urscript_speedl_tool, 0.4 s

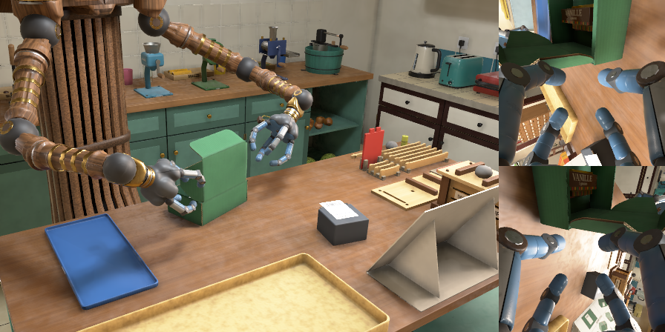R -168 647 1323, 51 53 67, 79 -60 -13, 66, tips 0 -43 179, 43 0 179, 0 43 179, -43 0 179. L 67 646 1633, -51 53 -67, -33 60 73, 65, tips 0 42 178, 42 0 178, 0 -42 178, -42 0 179. Base. Camera 807, 1 39 92, 100 -2 0

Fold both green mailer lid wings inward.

speedl(in_tool([0.061, -0.001, 0.068, -0.04, -0.04, -0.09]), a=5) # right
rq_move(188) # right
set_thumb([0.000, 0.019, 0.000]) # right
set_index([-0.020, 0.000, 0.000]) # right
set_middle([0.000, -0.019, 0.000]) # right
set_ring([0.016, 0.000, 0.001]) # right
speedl(in_tool([0.057, 0.001, 0.067, 0.05, -0.03, 0.10]), a=5) # left
rq_move(185) # left
set_thumb([0.000, -0.014, -0.001]) # left
set_index([-0.015, 0.001, -0.001]) # left
set_middle([0.000, 0.017, 0.001]) # left
set_ring([0.015, 0.000, 0.000]) # left
set_base([0.000, 0.000, 0.000])
